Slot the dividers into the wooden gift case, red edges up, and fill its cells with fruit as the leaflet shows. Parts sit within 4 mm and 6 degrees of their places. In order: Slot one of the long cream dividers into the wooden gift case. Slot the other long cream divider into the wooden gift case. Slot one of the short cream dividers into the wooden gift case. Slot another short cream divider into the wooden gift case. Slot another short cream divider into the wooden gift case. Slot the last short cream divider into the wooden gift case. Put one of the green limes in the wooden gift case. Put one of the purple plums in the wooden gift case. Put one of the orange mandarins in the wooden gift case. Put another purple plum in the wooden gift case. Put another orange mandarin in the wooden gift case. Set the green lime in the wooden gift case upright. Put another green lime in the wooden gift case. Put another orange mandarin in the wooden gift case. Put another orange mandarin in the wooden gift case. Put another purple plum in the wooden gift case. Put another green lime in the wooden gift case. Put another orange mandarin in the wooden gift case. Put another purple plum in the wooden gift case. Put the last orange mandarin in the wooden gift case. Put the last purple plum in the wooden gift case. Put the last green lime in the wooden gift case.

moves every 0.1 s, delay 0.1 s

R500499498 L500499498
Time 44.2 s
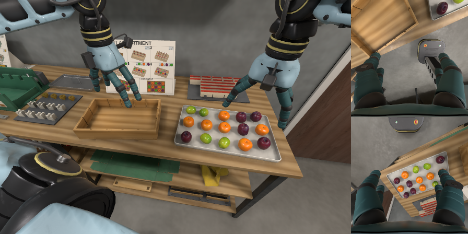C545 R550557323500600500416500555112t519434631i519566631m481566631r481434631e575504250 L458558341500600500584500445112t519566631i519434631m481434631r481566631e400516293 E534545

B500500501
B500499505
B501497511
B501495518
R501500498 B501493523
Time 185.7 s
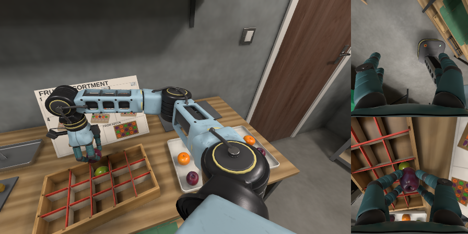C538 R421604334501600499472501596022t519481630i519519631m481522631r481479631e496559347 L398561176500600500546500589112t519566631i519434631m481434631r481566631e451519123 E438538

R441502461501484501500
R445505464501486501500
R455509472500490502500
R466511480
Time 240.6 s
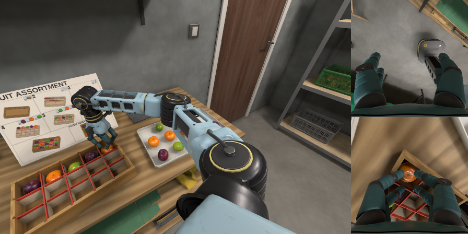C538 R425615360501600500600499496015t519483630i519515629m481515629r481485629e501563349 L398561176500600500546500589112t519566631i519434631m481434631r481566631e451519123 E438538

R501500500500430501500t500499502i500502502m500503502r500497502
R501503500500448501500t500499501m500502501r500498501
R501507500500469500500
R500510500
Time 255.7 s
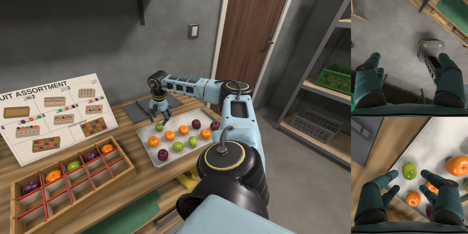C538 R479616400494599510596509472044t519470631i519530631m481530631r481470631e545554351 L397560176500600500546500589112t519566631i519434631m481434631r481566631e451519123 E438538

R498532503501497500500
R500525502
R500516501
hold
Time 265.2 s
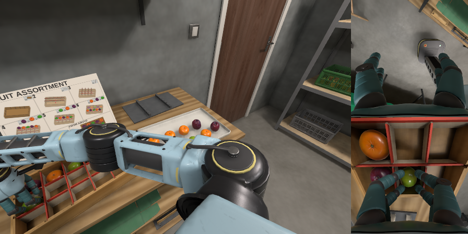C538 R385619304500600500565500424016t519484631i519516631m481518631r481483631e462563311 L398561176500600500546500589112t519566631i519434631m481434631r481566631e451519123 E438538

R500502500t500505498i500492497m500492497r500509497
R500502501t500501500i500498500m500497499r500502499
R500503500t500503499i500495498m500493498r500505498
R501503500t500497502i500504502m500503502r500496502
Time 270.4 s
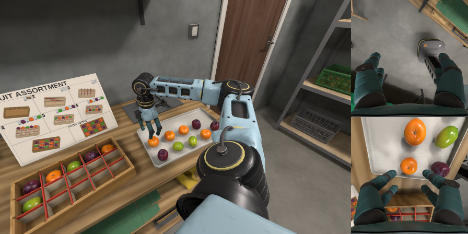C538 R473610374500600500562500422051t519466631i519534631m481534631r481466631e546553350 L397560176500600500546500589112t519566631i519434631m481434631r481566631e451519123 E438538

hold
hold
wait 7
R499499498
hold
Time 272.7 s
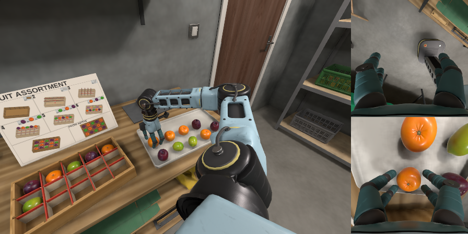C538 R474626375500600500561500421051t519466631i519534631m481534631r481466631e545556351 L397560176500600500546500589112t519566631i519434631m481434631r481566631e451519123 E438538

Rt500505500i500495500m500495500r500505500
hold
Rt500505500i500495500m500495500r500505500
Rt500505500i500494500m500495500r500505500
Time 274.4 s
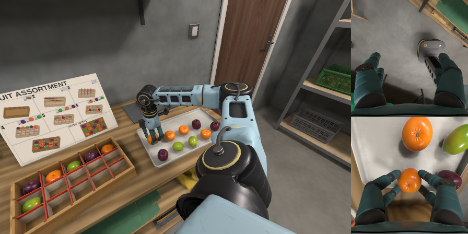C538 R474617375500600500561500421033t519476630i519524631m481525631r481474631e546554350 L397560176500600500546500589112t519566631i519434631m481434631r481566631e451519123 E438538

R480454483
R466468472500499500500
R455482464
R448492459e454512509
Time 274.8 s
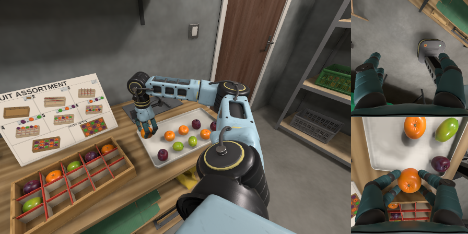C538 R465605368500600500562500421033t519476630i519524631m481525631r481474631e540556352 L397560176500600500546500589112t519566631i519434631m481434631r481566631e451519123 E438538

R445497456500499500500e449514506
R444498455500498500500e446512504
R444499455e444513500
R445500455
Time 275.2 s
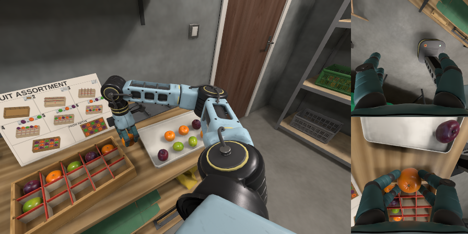C538 R446605353500600500563500422033t519476630i519524631m481525631r481474631e524560354 L398560176500600500546500589112t519566631i519434631m481434631r481566631e451519123 E438538

R445499455500499501500
R445500455
R444500455500499501500
R444500455500498501500
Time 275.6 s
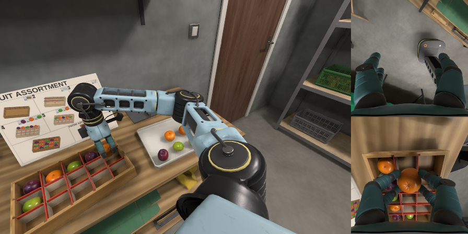C538 R431605341500600500564500423033t519476630i519524631m481525631r481474631e506563351 L398561176500600500546500589112t519566631i519434631m481434631r481566631e451519123 E438538

R444500455
R445500455
R446500455500499501500
R448502458500499501500
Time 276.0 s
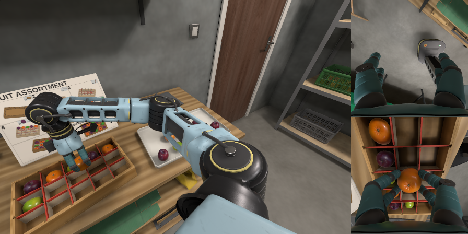C538 R414605327501600500565499424033t519476630i519524631m481525631r481474631e487564342 L398561176500600500546500589112t519566631i519434631m481434631r481566631e451519123 E438538

R453505461
R462509469
R472511477
R484509487
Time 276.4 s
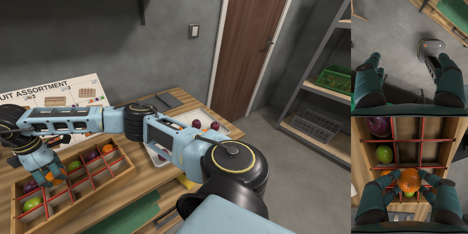C538 R401608317501600500565499424033t519476630i519524631m481525631r481474631e475563332 L398561176500600500546500589112t519566631i519434631m481434631r481566631e452519123 E438538

hold
R498502498
hold
hold
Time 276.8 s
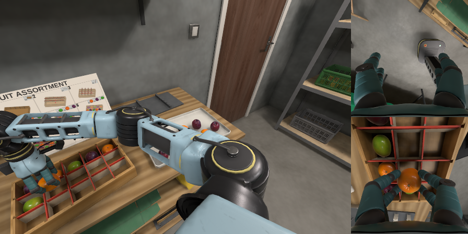C538 R398609315500600500565500424033t519476630i519524631m481525631r481474631e473563330 L398561176500600500546500589112t519566631i519434631m481434631r481566631e451519123 E438538

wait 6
R502499502
hold
hold
hold
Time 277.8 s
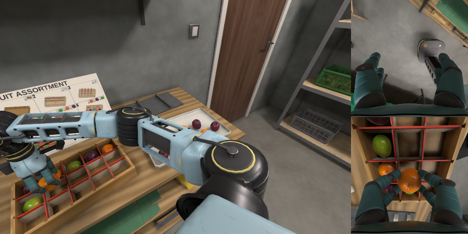C538 R398609315500600500565500424033t519476630i519524631m481525631r481474631e473563330 L398561176500600500546500589112t519566631i519434631m481434631r481566631e451519123 E438538

hold
R502510500
R503519501
R503524501
R502522501t499505499i501491498m501490498r501510498
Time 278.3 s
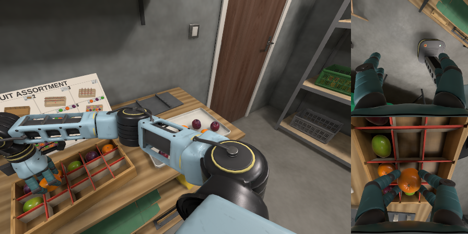C538 R398612315500600500565500424033t519476630i519524631m481525631r481474631e474565330 L398561176500600500546500589112t519566631i519434631m481434631r481566631e451519123 E438538

R502515500501499500500t500502499i500497499m500497499r500503499
Rt500499500i500501500m500501500r500499500
Rt500497500i500503500m500503500r500497500
hold
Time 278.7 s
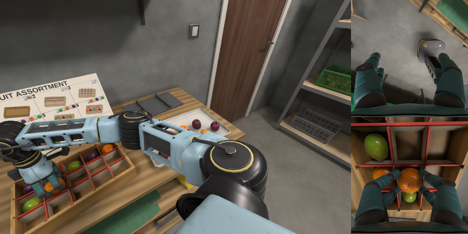C538 R399617315500600501566500425035t519474630i519526631m481527631r481472631e474567330 L398561176500600500546500589112t519566631i519434631m481434631r481566631e451519123 E438538

hold
Rt500499500i500502500m500501500r500501500
Rt500499500r500500501
Rr500500501
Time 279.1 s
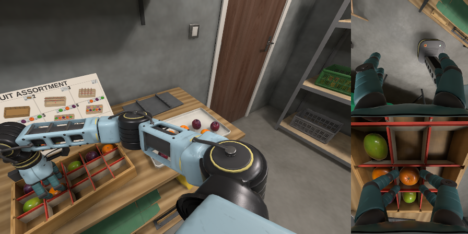C538 R399617315500600501566500425040t519472631i519529631m481529631r481471631e474567330 L398561176500600500546500589112t519566631i519434631m481434631r481566631e451519123 E438538

hold
hold
Rr500500499
hold
hold
hold
Rt500499500
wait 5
R501497501t500498500i500502500m500502500r500498500
R501487501t500495500i500505500m500505500r500495500
R502475501i500505500m500505500
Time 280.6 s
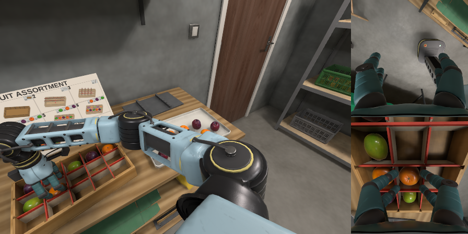C538 R399617315500600501566500425045t519469630i519530631m481530631r481470631e474566330 L398561176500600500546500589112t519566631i519434631m481434631r481566631e451519123 E438538

R508466505
R516463511
R531470522499501500500
R544481531
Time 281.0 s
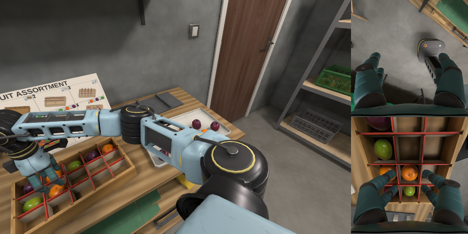C538 R402606318500600501566501425051t519466630i519534631m481533631r481466631e477563334 L398561176500600500546500589112t519566631i519434631m481434631r481566631e451519123 E438538

R554491539
R559496542500501499500
R561498543500501499500
R562499543500501499500
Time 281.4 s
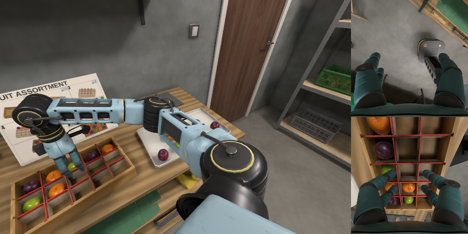C538 R418604330499600501565501424051t519466630i519534631m481534631r481466631e493563345 L398561176500600500546500589112t519566631i519434631m481434631r481566631e451519123 E438538

R562499544
R562499544499501499500
R562499544499501499500
R562499544
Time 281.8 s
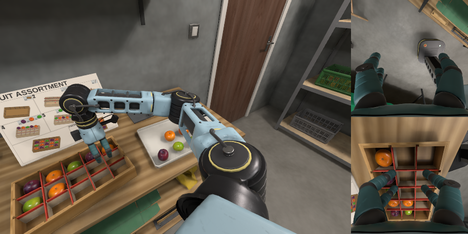C538 R437604344499600500564501423051t519466630i519534631m481534631r481466631e512562352 L398561176500600500546500589112t519566631i519434631m481434631r481566631e451519123 E438538

R562500543500501499500
R562499543500502499500
R561499543
R561499543
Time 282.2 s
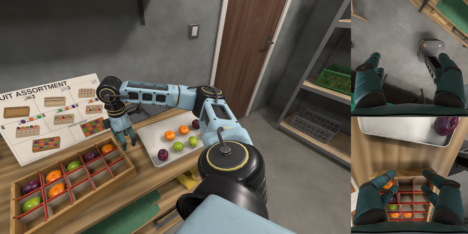C538 R455604357499600500563500422051t519466630i519534631m481534631r481466631e531558353 L397560176500600500546500589112t519566631i519434631m481434631r481566631e451519123 E438538

R561499543
R561499543500501499500
R561498543
R560500542
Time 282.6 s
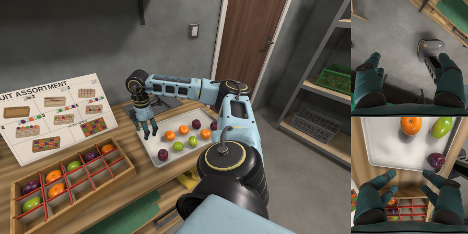C538 R473604371500600499562500422051t519466630i519534631m481534631r481466631e547552350 L397560176500600500546500589112t519566631i519434631m481434631r481566631e451519123 E438538

R556506539500501500500
R550513534
R539519527
R528520519
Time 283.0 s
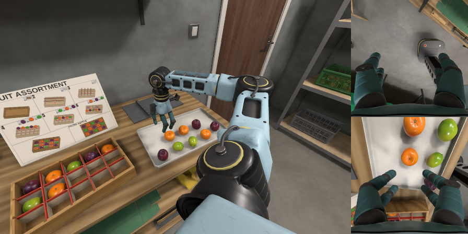C538 R489607382499600499562499421051t519466630i519534631m481534631r481466631e556548346 L397560176500600500546500589112t519566631i519434631m481434631r481566631e450519123 E438538

R517515511
hold
hold
hold
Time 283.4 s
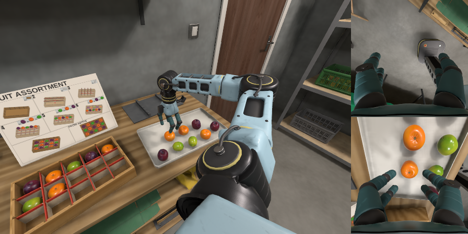C538 R493611385500600499562500421051t519466630i519534631m481534631r481466631e557547345 L397560176500600500546500589112t519566631i519434631m481434631r481566631e450519123 E438538

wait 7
R500499498
hold
hold
R500499498
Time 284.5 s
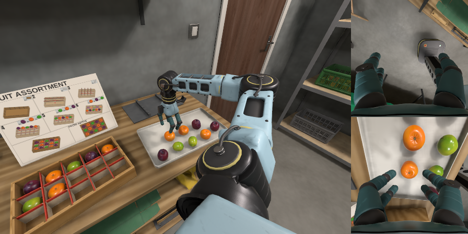C538 R493611385500600499562500421051t519466630i519534631m481534631r481466631e558547345 L397560176500600500546500589112t519566631i519434631m481434631r481566631e450519123 E438538

hold
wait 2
R501511499
R501523500501500500500
R502533500
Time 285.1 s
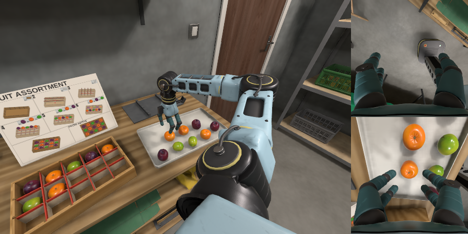C538 R493613385500600499562500421051t519466630i519534631m481534631r481466631e557547345 L397560176500600500546500589112t519566631i519434631m481434631r481566631e450519123 E438538

R501536500
R501532499
R501525499
R501516499
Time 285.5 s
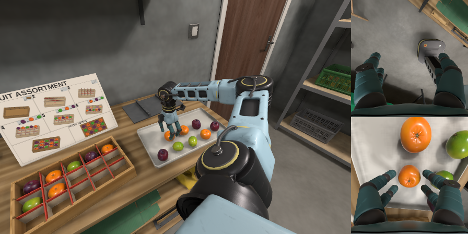C538 R493624385500600500562500421051t519466630i519534631m481534631r481466631e556548346 L397560176500600500546500589112t519566631i519434631m481434631r481566631e451519123 E438538

R501508499
hold
Rt500505500i500495500m500495500r500505500
hold
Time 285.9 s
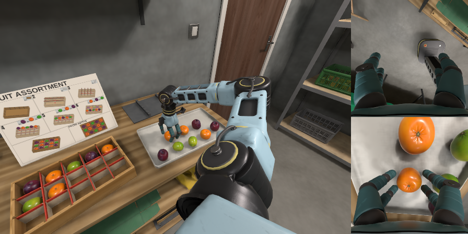C538 R493626385500600500562500421050t519467631i519533631m481533631r481467631e555549346 L397560176500600500546500589112t519566631i519434631m481434631r481566631e451519123 E438538

Ri500495500m500495500
Rt500504500i500495500m500495500r500504500
Rt500504500i500495500m500495500r500505500
Rt500504500i500495500m500495500r500501500
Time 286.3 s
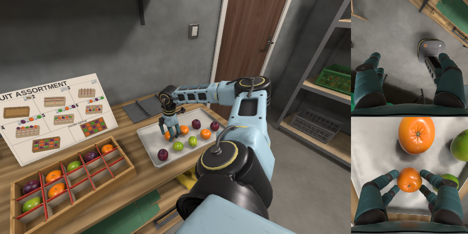C538 R493626385500600500562500421038t519473631i519527631m481528631r481471631e555549346 L397560176500600500546500589112t519566631i519434631m481434631r481566631e451519123 E438538

Rt500504500i500495500m500501500r500499500
Rt500501500i500497499m500497499r500503499
Rt500504499i500492498m500491498r500510498
Rt500505499i500491498m500489498r500512498
Ri500491498m500490498r500510498
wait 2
R501488499
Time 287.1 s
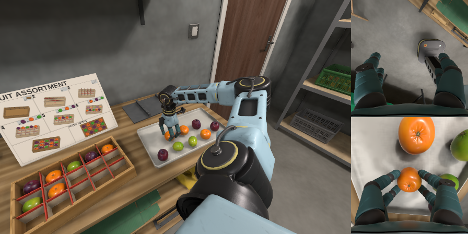C538 R493626385500600500562500421034t519475631i519525631m481525631r481473631e555549346 L397560176500600500546500589112t519566631i519434631m481434631r481566631e451519123 E438538

R501477499m500492498
R500462499
R499452498
R490450492500500499500t500505499i500491498m500490498r500510498
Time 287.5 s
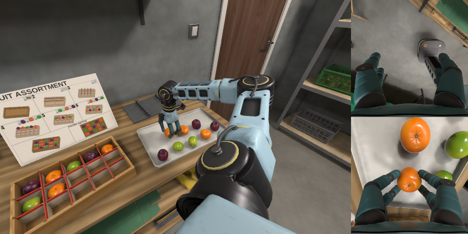C538 R493615385500600500562501421034t519475631i519525631m481525631r481473631e557547345 L397560176500600500546500589112t519566631i519434631m481434631r481566631e450519123 E438538

R479454485t500506498i500489497m500489497r500512497
R465468475t500507498i500488496m500488496r500513497
R453481468500499500500
R447492463m500488497
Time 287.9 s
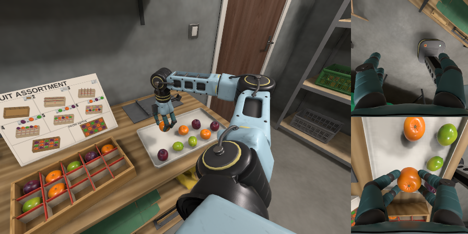C538 R484605379500600501562500421032t519475630i519524631m481525631r481473631e554549347 L397560176500600500546500589112t519566631i519434631m481434631r481566631e450519123 E438538

R443497460500498500500i500489497
R442499459e456520516
R442499459
R442499459500498500500
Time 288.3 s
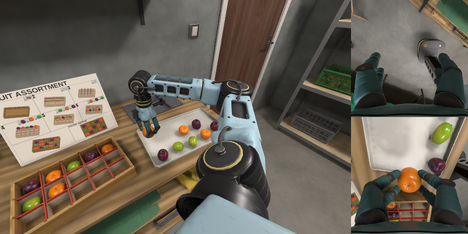C538 R466605367501600500563500422032t519475630i519524631m481525631r481473631e541555352 L397560176500600500546500589112t519566631i519434631m481434631r481566631e451519123 E438538

R442499459
R442499459
R442500459500499501500
R442500459
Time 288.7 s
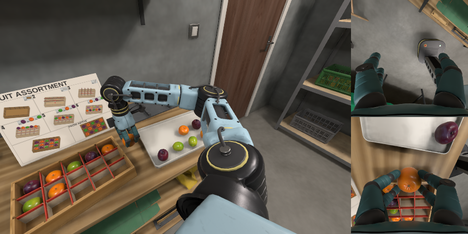C538 R448605354501600501564500423032t519475630i519524631m481525631r481473631e524560353 L397561176500600500546500589112t519566631i519434631m481434631r481566631e451519123 E438538

R443500459500499501500
R446502461500498501500
R451505464
R460509471
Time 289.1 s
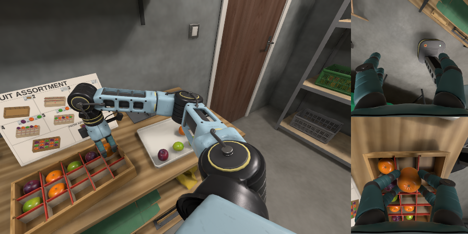C538 R431606342501600500565499424032t519475630i519524631m481525631r481473631e506564350 L398561176500600500546500589112t519566631i519434631m481434631r481566631e451519123 E438538

R471511479
R483509487
hold
hold
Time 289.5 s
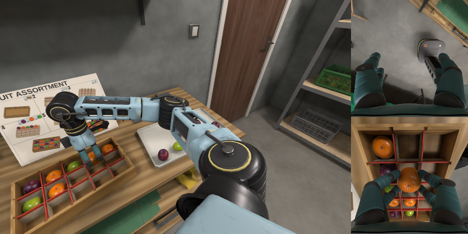C538 R424609337501600500566500424032t519475630i519524631m481525631r481473631e499565348 L398561176500600500546500589112t519566631i519434631m481434631r481566631e451519123 E438538

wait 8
R501500501
hold
hold
hold
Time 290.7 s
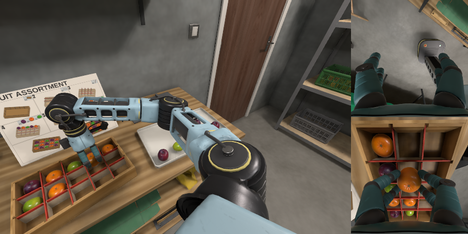C538 R423609337500600500566500424032t519475630i519524631m481525631r481473631e498566348 L398561176500600500546500589112t519566631i519434631m481434631r481566631e451519123 E438538

R502509500
R502519501
R502524501
R501522500t500505499i500492498m500491498r500510498
